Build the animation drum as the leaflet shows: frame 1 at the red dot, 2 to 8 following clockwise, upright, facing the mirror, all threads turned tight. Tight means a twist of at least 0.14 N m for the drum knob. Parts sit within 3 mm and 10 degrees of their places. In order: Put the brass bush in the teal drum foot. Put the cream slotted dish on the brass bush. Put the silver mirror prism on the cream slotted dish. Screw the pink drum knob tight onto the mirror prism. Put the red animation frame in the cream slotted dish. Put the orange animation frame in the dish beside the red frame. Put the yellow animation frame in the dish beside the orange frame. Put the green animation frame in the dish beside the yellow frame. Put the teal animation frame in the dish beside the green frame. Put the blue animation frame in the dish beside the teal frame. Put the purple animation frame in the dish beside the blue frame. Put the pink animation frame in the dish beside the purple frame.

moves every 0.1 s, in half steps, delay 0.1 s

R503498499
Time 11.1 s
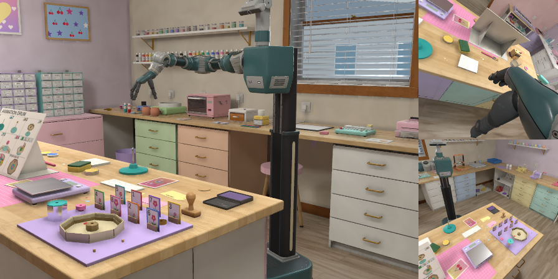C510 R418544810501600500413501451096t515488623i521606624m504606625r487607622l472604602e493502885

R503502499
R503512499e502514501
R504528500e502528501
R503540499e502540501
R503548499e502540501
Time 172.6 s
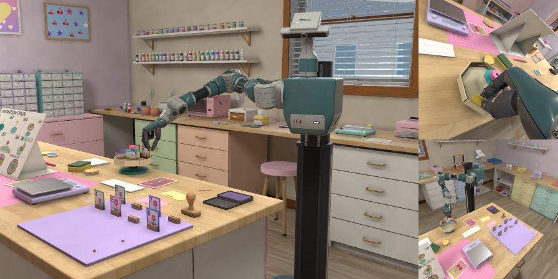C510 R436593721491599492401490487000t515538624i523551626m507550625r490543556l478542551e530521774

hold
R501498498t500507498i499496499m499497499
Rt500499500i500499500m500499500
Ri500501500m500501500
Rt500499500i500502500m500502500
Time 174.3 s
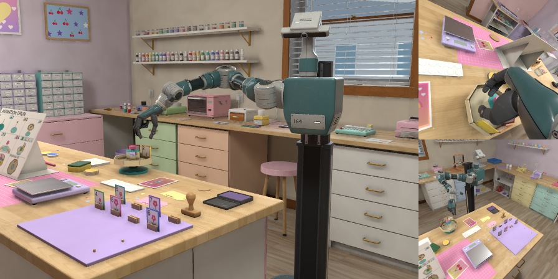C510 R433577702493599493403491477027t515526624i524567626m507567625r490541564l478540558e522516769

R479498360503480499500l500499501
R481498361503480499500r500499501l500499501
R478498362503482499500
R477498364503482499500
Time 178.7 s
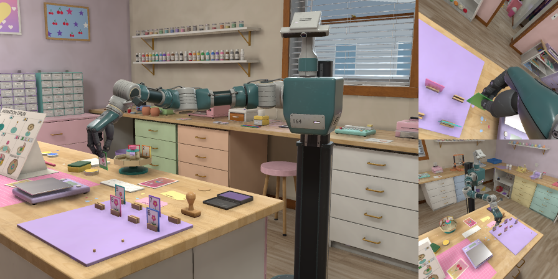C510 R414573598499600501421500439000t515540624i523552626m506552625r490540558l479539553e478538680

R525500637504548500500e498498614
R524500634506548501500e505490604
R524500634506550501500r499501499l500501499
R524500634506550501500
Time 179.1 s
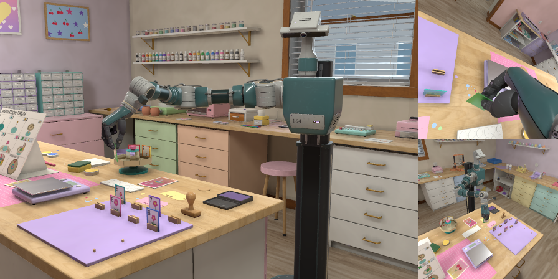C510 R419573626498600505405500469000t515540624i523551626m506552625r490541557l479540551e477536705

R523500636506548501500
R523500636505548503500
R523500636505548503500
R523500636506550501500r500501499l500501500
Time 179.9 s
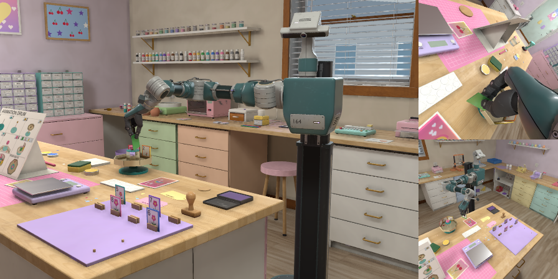C510 R426573678501599512406497534000t515540624i523551626m506552625r490543556l478542551e488530739

R520502624504540500500
R516510593504532500500e534492542
R511516558504524502500
R506514525502514501500
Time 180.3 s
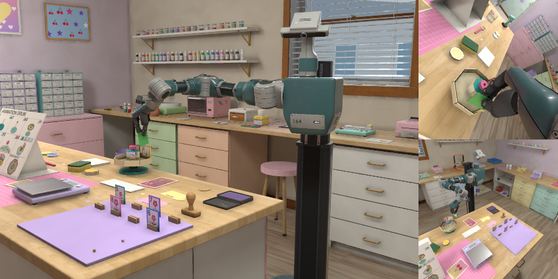C510 R430574705504599514420495560000t515540624i523552626m506552625r490543556l478542551e497526751

R503508508
hold
hold
R503520499502502501500
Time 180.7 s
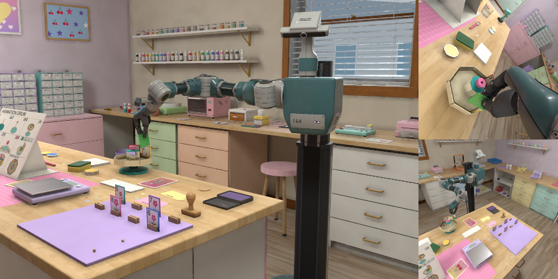C510 R430576707504599514423494564000t515540624i523552626m506552625r490543556l478542551e498526752

R503542499501502503500
R501552498501502503500
R501548498501502503500
R503538499501502503500
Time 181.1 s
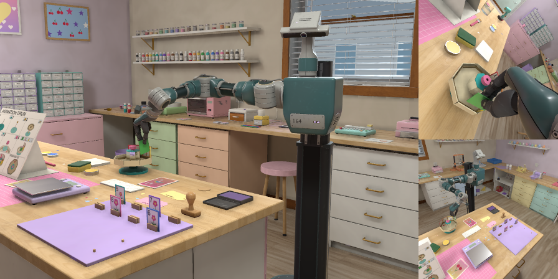C510 R430584706503599515424493565000t515540624i523552626m506552625r490543556l478542551e497526751

R503526499
R504518500
R505516498
R505514498
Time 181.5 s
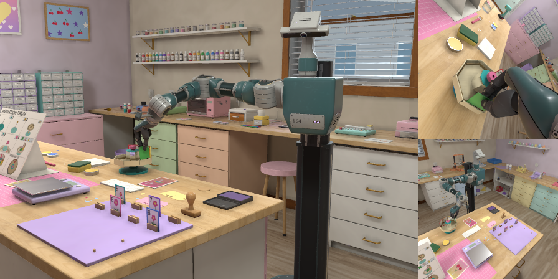C510 R430590706502599515425492565000t515540624i523552626m506552625r490543556l478542551e496526750

R503512499
R501508498500502500500
R499502497500504500500
R498500495500506500500
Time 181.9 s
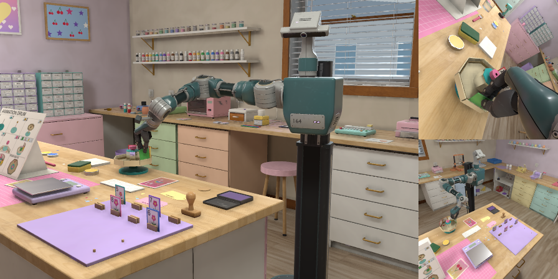C510 R430593706503599515425492566000t515540624i523551626m506552625r490543556l478542551e495527749

R498500495499504502500
R501500498496502505500
R505500503493502506500
R508502506490500508500
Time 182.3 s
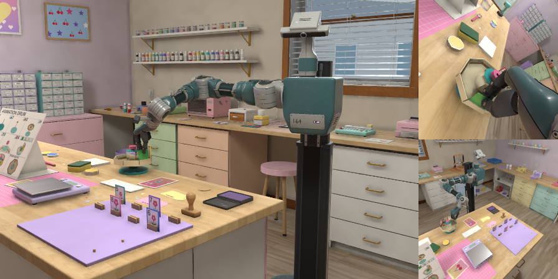C510 R430593705502599514427491568000t515540624i523551626m506552625r490543556l478542551e495527748

R507504508489500510500
R507506508489500510500
R510506507490496507500
R515504516496478505500
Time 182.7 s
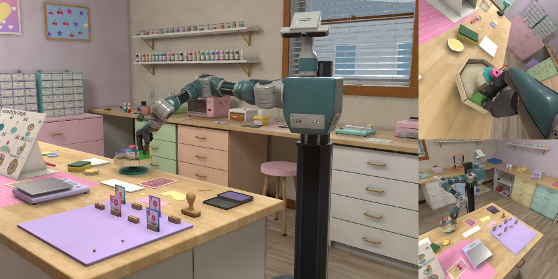C510 R431594706495600507428492569000t515540624i523551626m506552625r490543556l478542551e498526752

R520500524499456502500e552482548
R522498532500444500500
R521498536500442500500
R516498536500442500500
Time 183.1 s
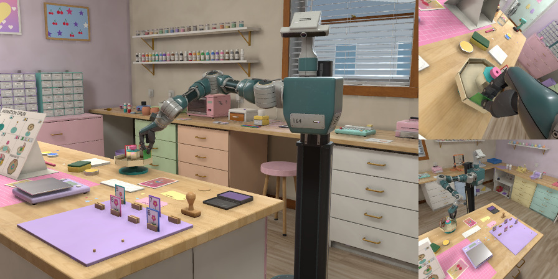C510 R433595711493600503413492548000t515540624i523551626m506552625r490543556l478542551e508522761

R513500535500442500500t501513495
R507500536500442500500
R504500535500446500500
R501498522499466502500
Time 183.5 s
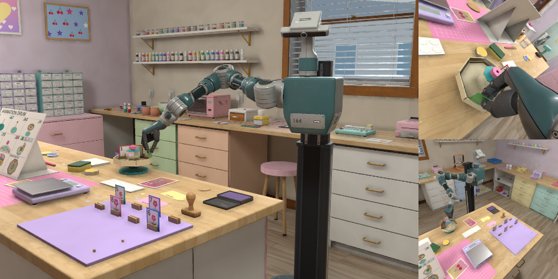C510 R436595719492600500400492504000t515539624i523551626m506552625r490543556l478542551e521515769

R500498509
hold
hold
R501498498t501510497i499494498m499495498
Rt500504499i500498499m500498499
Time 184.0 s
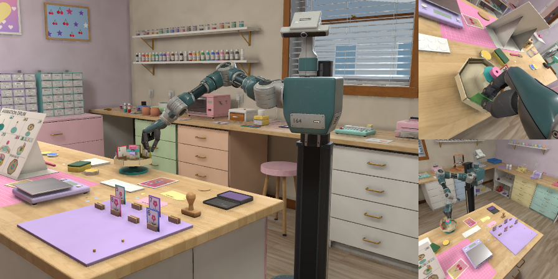C510 R436595721492600498400492494000t514539624i523551626m506552625r490543556l478542551e524512770

Rt500499500i500501500m500501500
R501498498t500499500i500502500
Rt500498500i500502500m500502500
Rt500498500i500502500m500503500
R503498499t500495500i499507500m500507500r500499501l500499501
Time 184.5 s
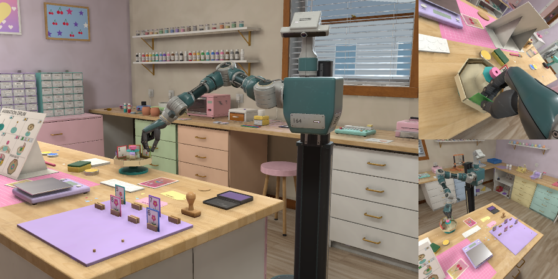C510 R436594721492600498400492495002t514537625i523553626m506553626r490543556l478542551e524512770

R503494499t501490500i500514501m500512500r500499502l500500503
R502476496t501490500i500514500m500511500r500498506l500499503e504494500
R503456495t501494500i501508500r500499504l501498506e509486500
R501428483500498500500i500502499l501499504e509472495
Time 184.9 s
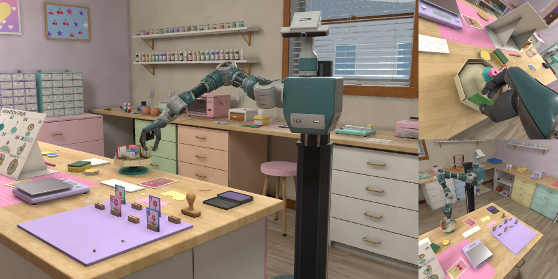C510 R436593721492600498400492495021t515529625i523565626m506564625r490541558l477541553e525512770

R498414466501494498500r500498503e499466488
R494436422501486498500r500498503l500500502e472484480
R490468383501478498500r500499503e439508470
R489492361502474496500e419524460
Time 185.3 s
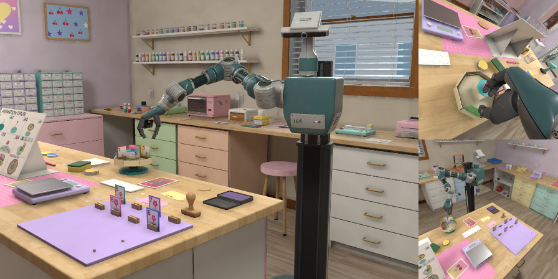C510 R435578714492600498401492490026t515527625i523567625m506567626r490539563l478540557e525506768

R488498358502476496500r500501501l501500501e412532453
R490500359501476498500r500501501e412538446
R490498359500474500500r500501501e412546437
R492498360503474499500r500501502l500499501e415556432
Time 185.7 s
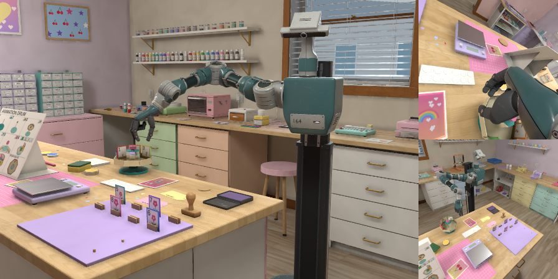C510 R433577685495600498404495472026t515527625i523567625m506567626r490540565l479540559e508512759

R489498361501476498500r500500501
R489500361501476498500
R491500362500476500500
R491498362500476500500
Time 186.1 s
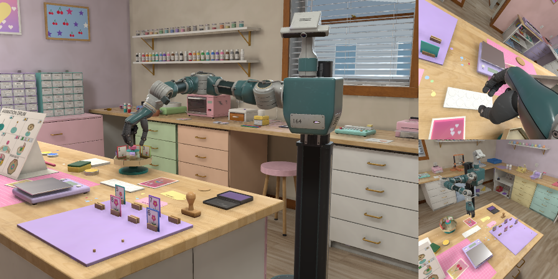C510 R430577656497600499411497455026t515527625i523567625m506567626r490540566l478539560e491525743

R490496363501476498500
R490498363501474498500
R491500362500474500500e469552371
R492510364500474500500e479536369
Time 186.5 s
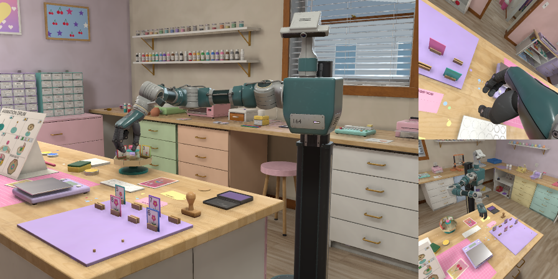C510 R428577627499600499420499440026t515527625i523567625m506567626r490540566l478539560e480540719

R492524375500476500500
R495560412500484500500
R497590454
R500590487
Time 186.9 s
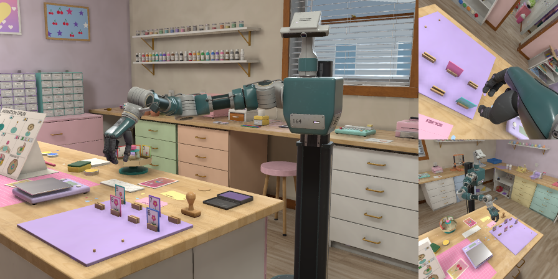C510 R427583601501600500431501428026t515527625i523567625m506567626r490540566l478539560e477547695

R502568501
R503536503499500502500
hold
hold
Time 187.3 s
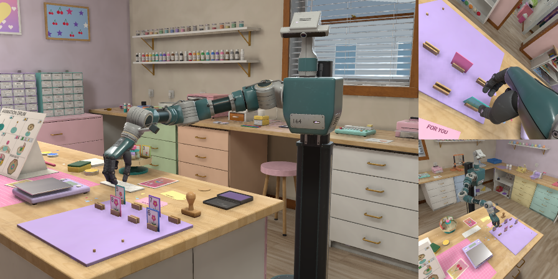C510 R426598600501600500431501427026t515527625i523567625m506567626r490540566l478539560e478552693

hold
hold
hold
R503498503
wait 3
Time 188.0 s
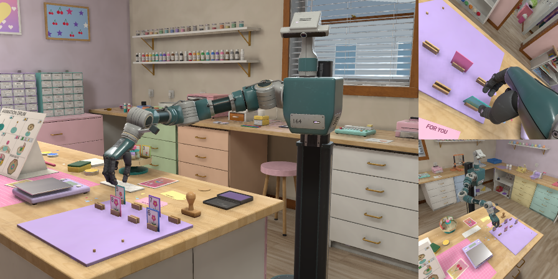C510 R426598600500600500431500427026t515527625i523567625m506567626r490540566l478539560e478552694

R506506501t500506500i500495500m500494500
R506516501
R506522501500498500500i500495500m500494500
R504522502t500505500i500495500m500494500
R504518502t500505500i500495500m500494500
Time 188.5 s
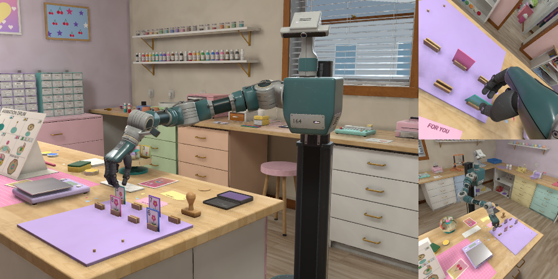C510 R427601600500600500432500427015t515532625i523562625m506561626r490540566l478539560e479553694

R504514502i500495500m500494500
Rt500505500i500494500m500494500
Rt499505500i500494500m500494500
Rt499505500i500494500
